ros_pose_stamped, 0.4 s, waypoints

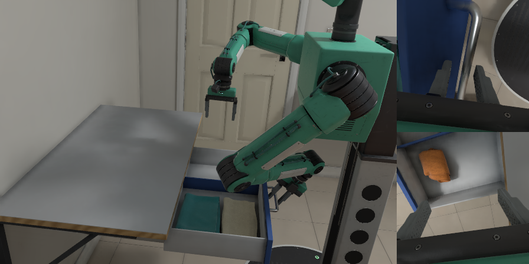R 432 -193 970, 0 1 -100, 100 -7 0, 100. L 185 -7 715, 54 0 -84, -84 0 -54, 34. Base. Camera 369 1217 1523, 10 -91 -41, -99 -13 4
right_pose: {position: {x: 0.4315, y: -0.1929, z: 0.9704}, orientation: {x: -0.733, y: -0.681, z: -0.002, w: 0.001}}
right_gripper: {position: 0.0998}
left_pose: {position: {x: 0.1855, y: -0.0068, z: 0.7154}, orientation: {x: -0.678, y: 0.679, z: -0.197, w: 0.198}}
left_gripper: {position: 0.0338}
base: {forward: 0.0000, left: 0.0000, turn_left: 0.000}

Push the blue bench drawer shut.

right_pose: {position: {x: 0.4317, y: -0.1928, z: 0.9702}, orientation: {x: -0.733, y: -0.680, z: -0.002, w: 0.002}}
left_pose: {position: {x: 0.1867, y: -0.0065, z: 0.7127}, orientation: {x: -0.680, y: 0.678, z: -0.199, w: 0.197}}
base: {forward: 0.0001, left: 0.0000, turn_left: 0.000}
